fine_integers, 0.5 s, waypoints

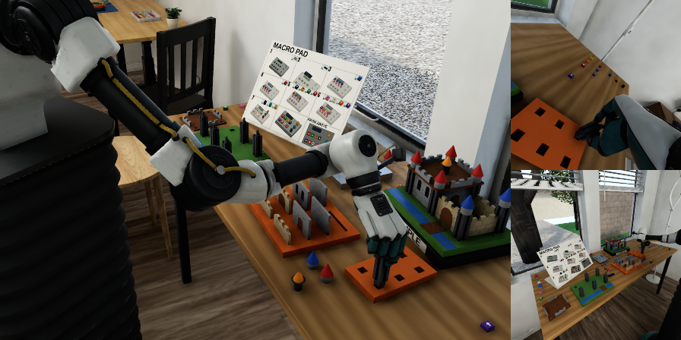R 341 -671 94, 0 -1 -100, -46 -89 1, 6, tips 15 31 124, 16 61 125, 6 44 69, -10 40 61, -21 39 55. Base. Camera -420 -901 728, 70 50 -50, 58 -81 0
34074,-67068,9441,30469,-7352,28,635,1521,3103,12422,1605,6061,12537,623,4414,6934,-972,4010,6110,-2052,3911,5508,0,0,0

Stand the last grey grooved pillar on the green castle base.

38982,-60616,14437,31077,-4166,82,0,1714,4863,11902,1853,4366,11930,629,4423,6415,-967,4103,5746,-2105,4017,5141,4,8,-4
